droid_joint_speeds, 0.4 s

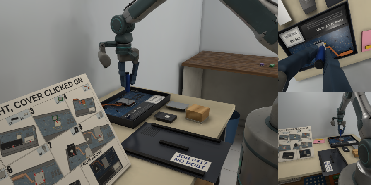R joints 4 45 79 0 57 33, 678 -42 121, -1 0 -100, 59 80 0, 20. Torso joints 161. Base. Camera 65 802 471, 51 -79 -35, -84 -54 -1

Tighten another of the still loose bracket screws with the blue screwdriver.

[0.01, 0.01, 0.00, 0.01, -0.01, 0.73, 1.00, 0.000, 0.000, 0.000, 0.000]
